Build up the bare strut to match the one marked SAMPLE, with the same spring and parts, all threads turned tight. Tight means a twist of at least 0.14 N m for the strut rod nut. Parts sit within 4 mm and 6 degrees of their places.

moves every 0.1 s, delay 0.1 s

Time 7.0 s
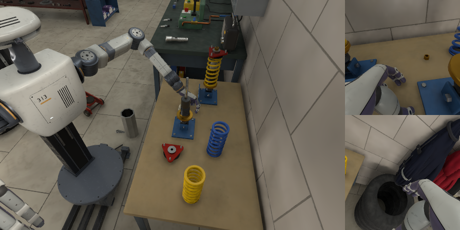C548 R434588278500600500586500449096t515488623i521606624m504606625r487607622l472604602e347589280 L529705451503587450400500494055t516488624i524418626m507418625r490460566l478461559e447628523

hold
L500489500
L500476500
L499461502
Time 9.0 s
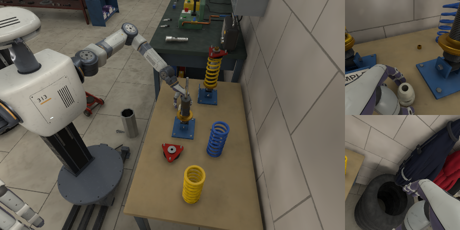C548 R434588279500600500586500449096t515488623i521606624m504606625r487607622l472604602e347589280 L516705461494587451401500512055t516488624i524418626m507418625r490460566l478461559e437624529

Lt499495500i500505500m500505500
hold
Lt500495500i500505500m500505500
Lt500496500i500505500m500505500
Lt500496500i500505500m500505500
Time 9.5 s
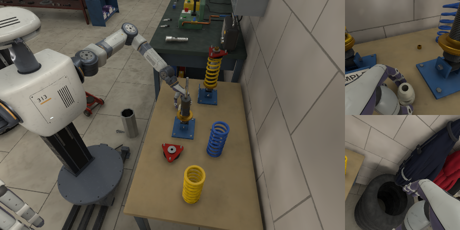C548 R434588279500600500586500449096t515488623i521606624m504606625r487607622l472604602e347589280 L516705461494587451401500512046t515484624i524423626m507423625r490460566l478461559e437624529

Lt500496500i500505500m500505500
Lt500496500i500506500m500505500
Lt500498500i500502500m500501500
Lt501490498i499504499m500503499r500500498l501500499
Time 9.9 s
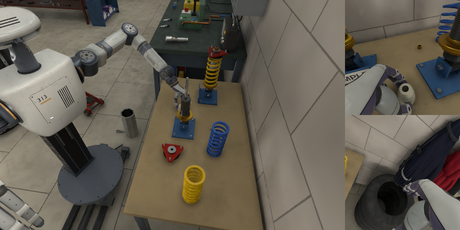C548 R434588279500600500586500449096t515488623i521606624m504606625r487607622l472604602e347589280 L516705461494587451401500512038t515481625i524429626m507428626r490460566l478461559e437624529

Lt501483496i499506498m499506497r500500497l501500497
L500495499t501482496i499508498m499507497r500500497
L500484499t501482496i499510498m500509497r500500497l501500497
L500469498i499511498r500500497
L500455497r500500497l500499498
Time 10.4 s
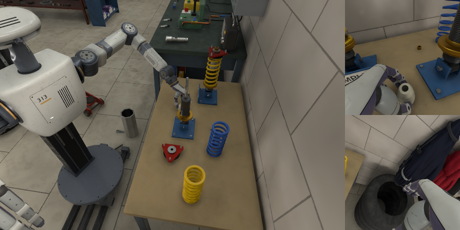C548 R434588279500600500586500449096t515488623i521606624m504606625r487607622l472604602e347589280 L516703461494587451401500512036t515479624i524428625m506428625r490460562l479461556e436623530

L500446496500499500500i499510498r500500497l500500498
L500440495e483497507
L501437494r500499497l500499498e486501506
L500437492500499500500
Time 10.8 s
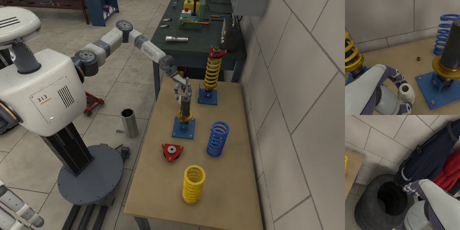C548 R434588279500600500586500449096t515488623i521606624m504606625r487607622l472604602e347589280 L517684459495587451401500511035t515479624i524429626m507429625r491460559l479461553e430621532

L500437490
L500438487r499499499l500499499
L501439484499499500500
L501440482
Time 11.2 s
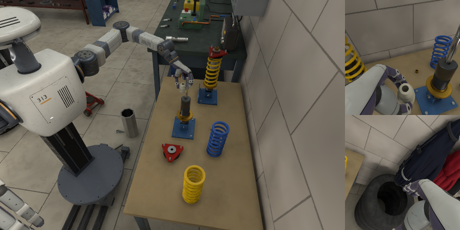C548 R434588279500600500586500449096t515488623i521606624m504606625r487607622l472604602e347589280 L517660456495587451401500510035t515479624i524429626m507429625r490459557l479459552e428622533

L501441480t502482496r500498499
L501442476
L502443471500499500500
L502446467
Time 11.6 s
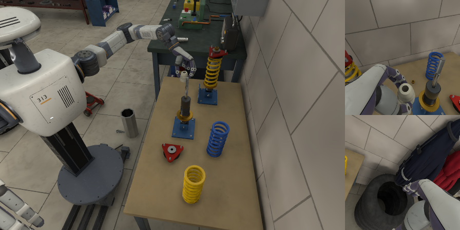C548 R434588279500600500586500449096t515488623i521606624m504606625r487607622l472604602e347589280 L517637448496587450400501509035t515479624i524429626m507429625r490457556l478459551e437623529

L502453462
L502461456500499500500
L502474457e538494466
L502487464e526492474
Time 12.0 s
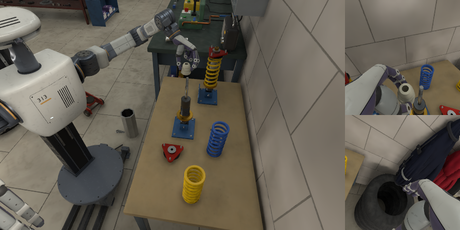C548 R434588279500600500586500449096t515488623i521606624m504606625r487607622l472604602e347589280 L518618434496587450400500508035t515479624i524429626m507429625r490457556l478459551e454623518

L501497477
L500500489
hold
hold
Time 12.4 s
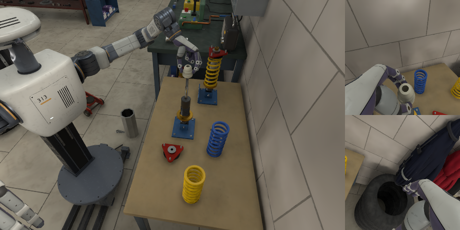C548 R434588278500600500586500449096t515488623i521606624m504606625r487607622l472604602e348589280 L518615424497587450400500507035t515479624i524429626m507429625r490457556l478459551e462621511

hold
L501506502500500501500
L501511503
L501514503
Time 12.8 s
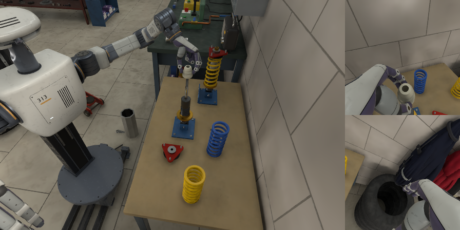C548 R434588278500600500586500449096t515488623i521606624m504606625r487607622l472604602e348589280 L519617424496587450400500507035t515479624i524429626m507429625r490457556l478459551e462621511

L500513501500500501500
L500515500
L500519500
L500528500
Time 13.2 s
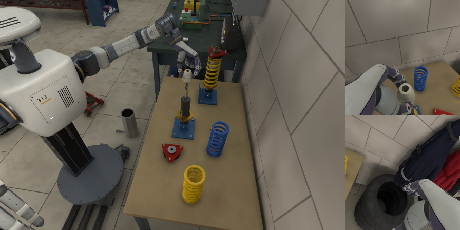C548 R434588278500600500586500449096t515488623i521606624m504606625r487607622l472604602e348589280 L519622425495587450400499507035t515479624i524429626m507429625r490457556l478459551e460622513

L500538500
L500544500
L500546501
L500540500
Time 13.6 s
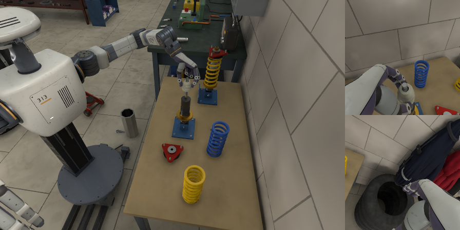C548 R434588279500600500586500449096t515488623i521606624m504606625r487607622l472604602e348589280 L519637425495587450400499507035t515479624i524429626m507429625r490457556l478459551e456624517

L500532500
L500522500
L500516500
L500508500
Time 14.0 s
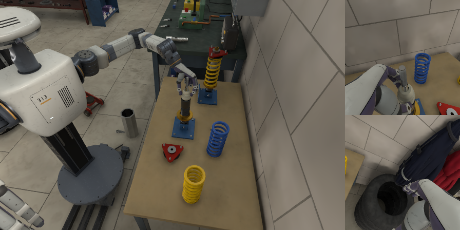C548 R434588279500600500586500449096t515488623i521606624m504606625r487607622l472604602e348589280 L519648425495587450400499507035t515479624i524429626m507429625r490457556l478459551e453626519

Lt503482496m499508498
L500502500
hold
hold
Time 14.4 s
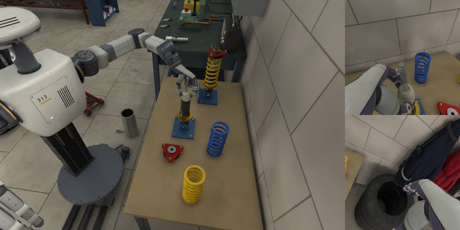C548 R434588279500600500586500449096t515488623i521606624m504606625r487607622l472604602e347589280 L519649425496586450400499507036t515480624i524429626m506429625r490457556l478459551e452626520

Lt501491498i499505499m500504499
Lt499500500i500501500m500501500
Lt500502500i500498500m500498500
Lt500504500i500496500m500496500
Lt500507500i500491500m500492500r500501502l500501502
L500500500r500503503l500501504
Lt500502500i500496500r500501505l500501503
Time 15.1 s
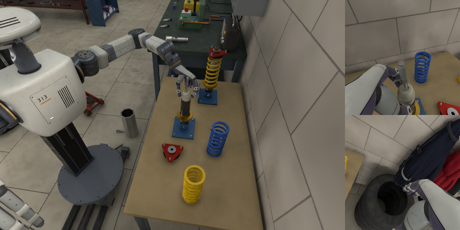C548 R434588278500600500586500449096t515488623i521606624m504606625r487607622l472604602e347589280 L519650425495587450400499507049t515486624i524422626m506422625r490458557l478459552e452626520

Lm500499500r500501503l501501505
Lr500500502
Lr500500502l501501504
Li500501500r500500502l500500502
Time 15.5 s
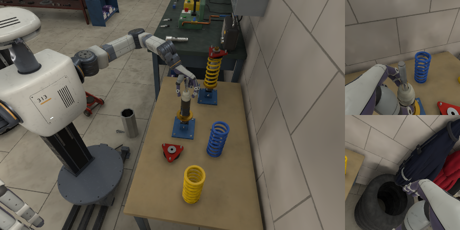C548 R434588279500600500586500449096t515488623i521606624m504606625r487607622l472604602e348589280 L519650425495587450400499507052t515486624i524420626m506420625r490459562l479461558e452626520

Lr500500502
Lr500500502
L500498501t500506500i500494500m500494500r500500502
L500490506t500518500i500482500m500482500r500500502
L501479512t500519500i499483500m500481500
L502466518t500513500i499488500
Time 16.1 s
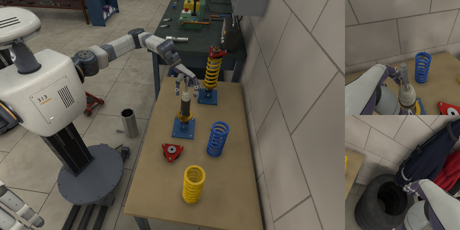C548 R434588278500600500586500449096t515488623i521606624m504606625r487607622l472604602e348589280 L519647426495587450400499507076t515498625i524407626m506407626r490459565l478461559e452626520

L502457519
L504452508502502499500t500501500i500498499
L506454492505504499500
L508464469507506499500e540494462
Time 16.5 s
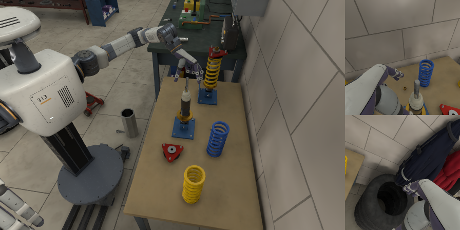C548 R434588279500600500586500449096t515488623i521606624m504606625r487607622l472604602e348589280 L520631431495587451400499508092t515507625i523401626m506400625r490459566l478461559e452624520

L508476452508506499500i501496499e544490452
L507488441508506499500i501495498
L505496439508506499500i500496499
L505501440508506498500
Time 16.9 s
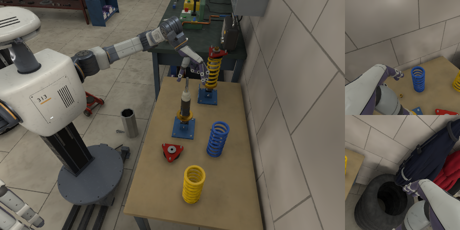C548 R434588278500600500586500449096t515488623i521606624m504606625r487607622l472604602e347589280 L523623414493592461401499516092t515507625i524401626m506400625r490459566l478461559e468622504

L504504440507506498500i500498499
L503507440507506497500
L502509439507506498500e518492447
L502512440508506497500e514491447
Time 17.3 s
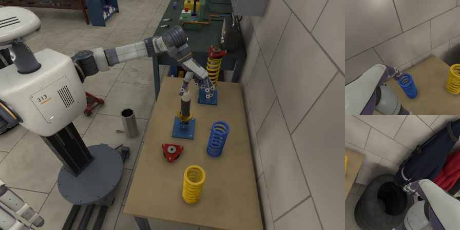C548 R434588279500600500586500449096t515488623i521606624m504606625r487607622l472604602e347589280 L524625391492595471403499524093t515507625i524399625m506400625r490459566l478461559e479619483

L502513441507506497500e511493446
L501515441507506497500i500501500e508496445
L500516443507506497500e504496447
L499518442507506497500e501496444
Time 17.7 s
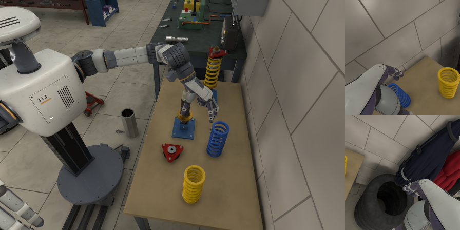C548 R434588279500600500586500449096t515488623i521606624m504606625r487607622l472604602e347589280 L525630369493598481405499532092t515507625i524399625m506400625r490459566l478461559e484616462

L498519443507506496500e497498446
L497521443507506496500e494499444
L496524445507506496500e491501445
L496524449506506496500e489503448
